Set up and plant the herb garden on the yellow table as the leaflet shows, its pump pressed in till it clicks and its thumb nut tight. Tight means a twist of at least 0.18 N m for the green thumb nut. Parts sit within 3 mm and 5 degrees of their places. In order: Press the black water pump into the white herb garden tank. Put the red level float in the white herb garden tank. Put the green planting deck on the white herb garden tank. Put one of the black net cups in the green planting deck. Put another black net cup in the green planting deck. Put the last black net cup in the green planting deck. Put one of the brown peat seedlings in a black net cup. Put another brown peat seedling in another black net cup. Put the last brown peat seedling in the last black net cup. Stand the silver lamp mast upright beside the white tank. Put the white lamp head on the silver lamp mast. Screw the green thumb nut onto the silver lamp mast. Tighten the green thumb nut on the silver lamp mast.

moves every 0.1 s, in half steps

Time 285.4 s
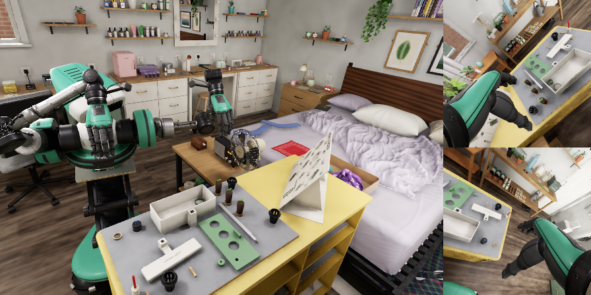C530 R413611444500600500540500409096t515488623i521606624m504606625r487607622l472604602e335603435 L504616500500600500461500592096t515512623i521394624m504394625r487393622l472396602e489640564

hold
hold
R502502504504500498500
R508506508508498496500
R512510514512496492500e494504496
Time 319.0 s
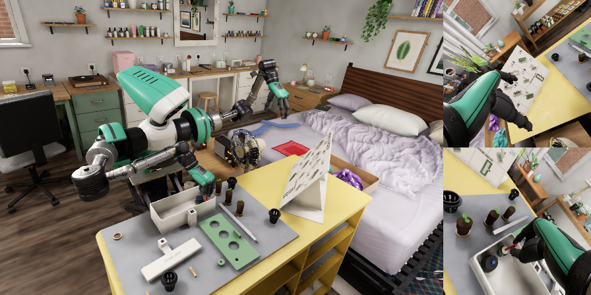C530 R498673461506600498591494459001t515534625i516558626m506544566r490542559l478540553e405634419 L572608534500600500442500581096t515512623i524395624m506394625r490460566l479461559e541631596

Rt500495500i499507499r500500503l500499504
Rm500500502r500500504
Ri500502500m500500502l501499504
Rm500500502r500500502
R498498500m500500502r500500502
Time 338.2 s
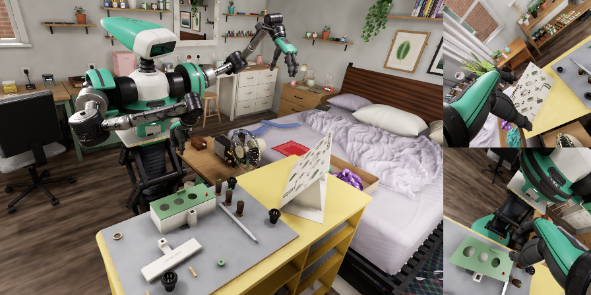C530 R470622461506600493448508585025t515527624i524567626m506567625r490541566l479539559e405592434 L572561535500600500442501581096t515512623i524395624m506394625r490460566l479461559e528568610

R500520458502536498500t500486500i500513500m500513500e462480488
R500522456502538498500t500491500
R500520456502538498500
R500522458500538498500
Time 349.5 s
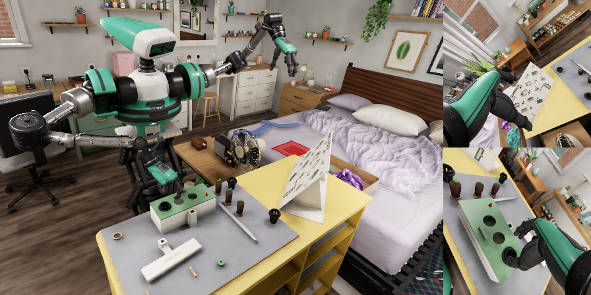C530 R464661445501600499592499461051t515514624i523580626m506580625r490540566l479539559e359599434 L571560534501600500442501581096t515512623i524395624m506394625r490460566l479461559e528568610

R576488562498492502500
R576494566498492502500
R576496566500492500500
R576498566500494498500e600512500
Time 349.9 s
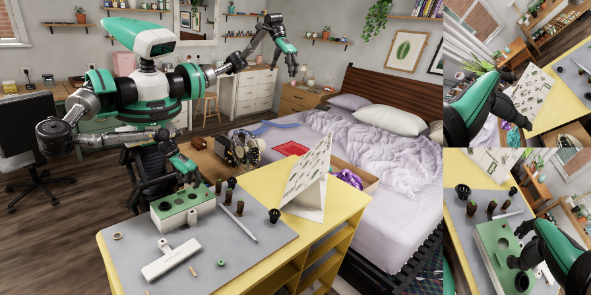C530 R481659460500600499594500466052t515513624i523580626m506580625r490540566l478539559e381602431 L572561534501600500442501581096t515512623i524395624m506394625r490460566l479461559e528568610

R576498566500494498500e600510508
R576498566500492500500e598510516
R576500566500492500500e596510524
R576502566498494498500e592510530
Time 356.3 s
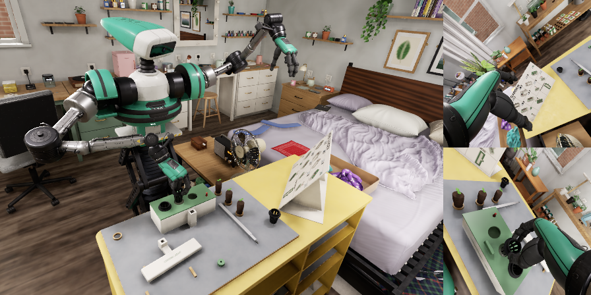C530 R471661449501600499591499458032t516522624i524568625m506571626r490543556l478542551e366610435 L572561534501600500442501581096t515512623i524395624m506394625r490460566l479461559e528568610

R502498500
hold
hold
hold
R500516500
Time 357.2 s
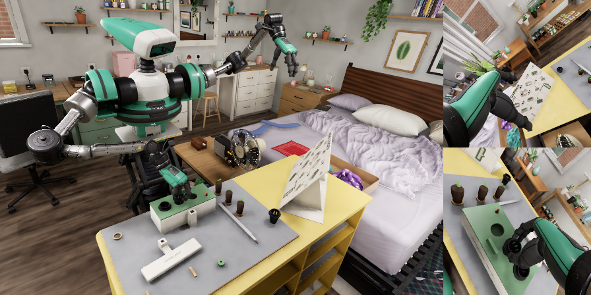C530 R471669449501600499591498458032t516522624i524568625m506571626r490543556l478542551e366614436 L572561534501600500442501581096t515512623i524395624m506394625r490460566l479461559e528568610

R500526500
R500514500t500514497i498492498m501491497
hold
hold
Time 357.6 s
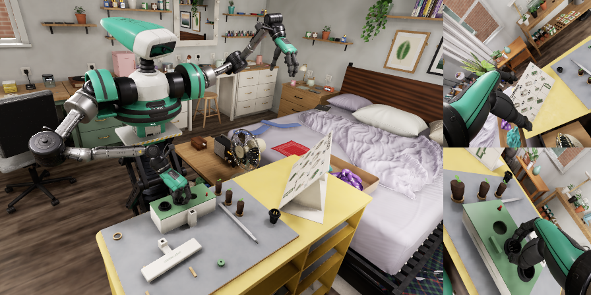C530 R471673449502600498591498458033t515522624i524568625m507571625r490543556l478542551e366616437 L572561534501600500442501581096t515512623i524395624m506394625r490460566l479461559e528568610

hold
L502502498
L510514498500496502500
L522540494500492504500
L536568488500488508500
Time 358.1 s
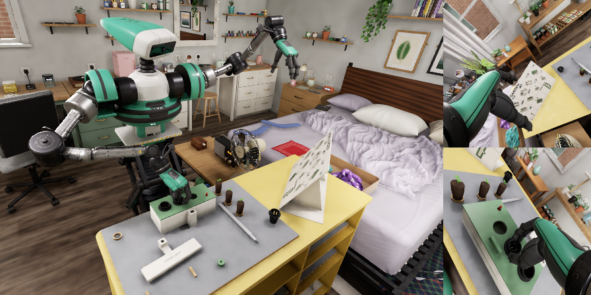C530 R471673449502600498591498458033t515522624i524568625m507571625r490543556l478542551e366616437 L574565534499600499439500580096t515512623i524395624m506394625r490460566l479461559e530571610

L544594478502486508500e520552490
L544618464502486508500e524562484
L534634444502488508500e528576470
L518642420504490506500e528580460
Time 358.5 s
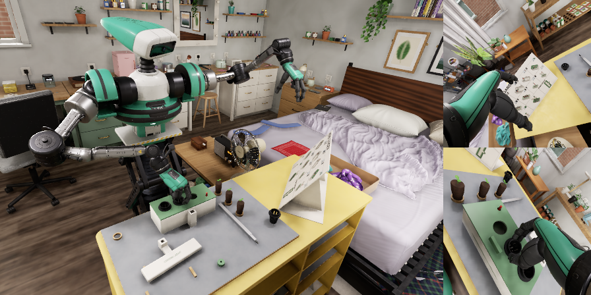C530 R471673449502600498591498458033t514522624i524568625m507571625r490543556l478542551e366615437 L583589526492600500432495573096t515512623i524395624m506394625r490460566l479462559e535585606

L498642400504496502500e526582446
L476628382502502498500e522578438
L456616372500508494500e518570430
Rt502515497i499493498 L440594372498512492500e514558426
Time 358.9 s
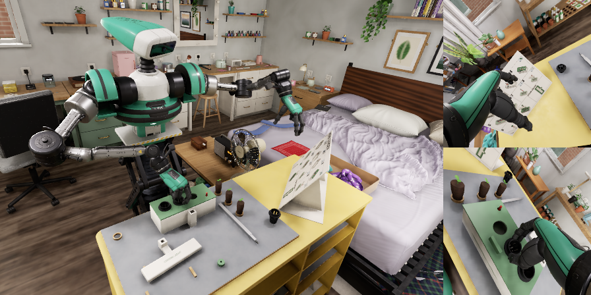C530 R471673449502600498591498458033t514522624i524568625m507571625r490543556l478542551e366615437 L579618503492600502432493573096t515512623i524395624m506394625r490460566l479462559e540602592

L430572380498514490500e508546432
L430552396496514490500e504534440
L438534418494512490500e502524454
L456522446496508494500e500516470
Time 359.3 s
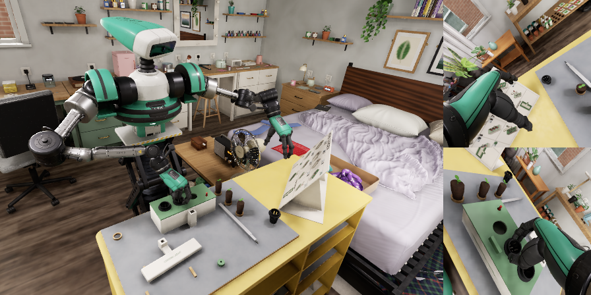C530 R471673449502600498591498458033t515522624i524568625m507571625r490543556l478542551e366615437 L565630480499600501440498580096t515512623i524395624m506394625r490460566l479462559e541610579

L476510474498504496500
L492502492498502498500
hold
hold
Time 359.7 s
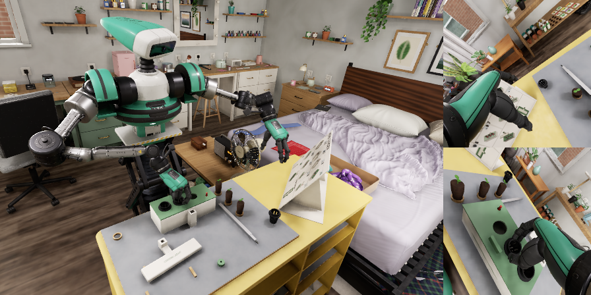C530 R471673449502600498591498458033t515522624i524568625m507571625r490543556l478542551e366615437 L562631476501600500441500581096t515512623i524395624m506394625r490460566l479462559e541611577

hold
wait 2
Rt503515497m499491497 L502498500
hold
hold
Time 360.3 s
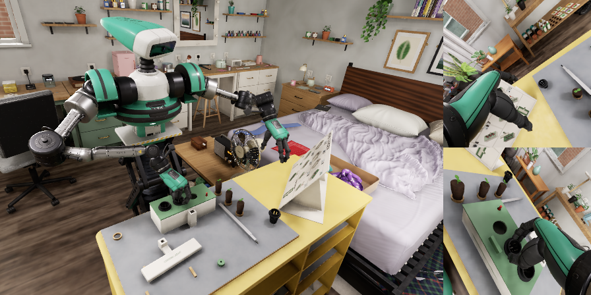C530 R471673449502600498591498458033t515522624i524568625m507571625r490543556l478542551e366615437 L562631476500600500441500581096t515512623i524395624m506394625r490460566l479462559e541611577

hold
Rt501509498i499496499m500495498 L502520486t500496501i500507501m500504500
Rt500502500i500499500m500499500 L504542470t500490501i500513501m500510500
R500500500t500499500i500501500m500501500 L506562454t500489501i500514501m500512500
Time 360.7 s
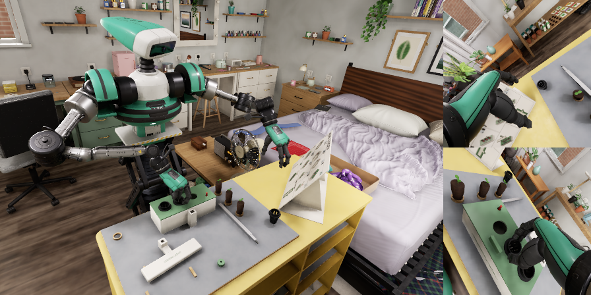C530 R471673449502600498591498458033t516521624i523568625m507571625r490543556l478542551e366615437 L563636473500600500441500581093t515508624i524402626m506398625r490460566l479462559e540613574

R500496500t500498500i500502500m500502500 L510574446500502500500t500488500i500512500m500512500
R500476500t500498500i500503500m500503500 L510580442t500488500i500511500m500512500
R500452500t500497500i500503500m500503500 L510582442t500487500i500510500m500512500
R500426500t500495500i500508500m500506500r500499502l500499502 L508582444t500493500i500504500m500510500
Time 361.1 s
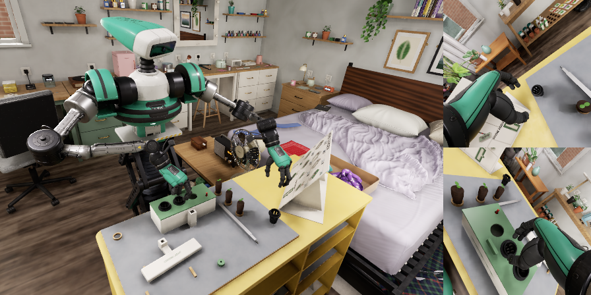C530 R471666449501600499591498458040t515518624i524572625m507575626r490543556l478542551e366614436 L566655460499600500442499582059t515491624i524418626m506415625r490460566l479462559e538620564

R500408500r500499503l500499503e502460486 L508582446t500495500i500503500m500505500
R498400498m500503500r500500505l501498506 L508584448i500502500m500501500l500499500
R496402492500500502500t500499500r500500505l501499504 L508582454498502500500t500488499i499507499m500504499r500499498l500499499
R490410476r500499503 L506570468t499500500i500501500m500501500r500499500l500500501
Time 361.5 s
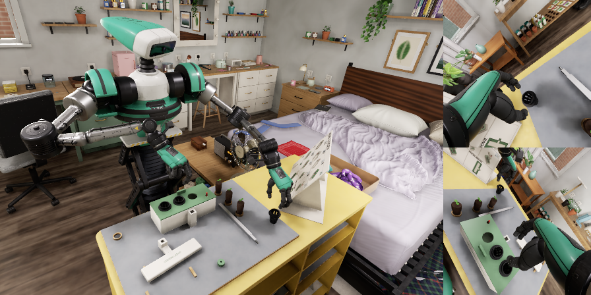C530 R471647449502600498591498458048t515515624i524578625m507579625r490542561l478540556e366605434 L567671450499600500443499582052t515487624i524421625m506419625r490460566l479461559e533625552

R482420454r500500502l500500502 L504552482t500491499i500504499m500506499r500500499l500500499
R470438434r500500502 L500528492t500504500i500497500m501499500r500500501l500500501
R464454422r500500502
R460472414502500502500r500500502l500500502
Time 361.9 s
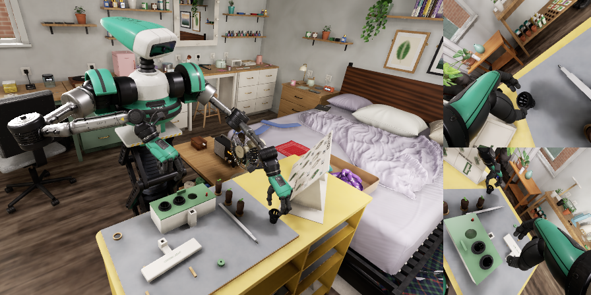C530 R464632433501600499591498458048t515515624i524578625m507578625r490541564l478540558e358598435 L568678448499600500443500582050t515485624i523421625m507420625r490460566l479461560e531627549

R460484410
R460494410r500499501
R460496410r500499501l501499501
R460498408
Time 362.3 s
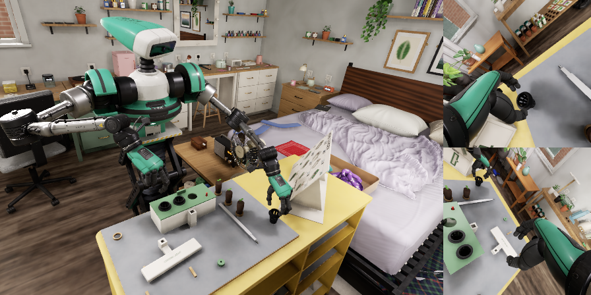C530 R455630413500600499591499458048t515515624i524578625m507578625r490541565l478539560e351596437 L568678448500600500443500582051t515486624i523420625m507420625r490460566l479461560e531627550

R458500408r500499501e482492508
R458500410r500500501e490490504
R460500414
R470500430
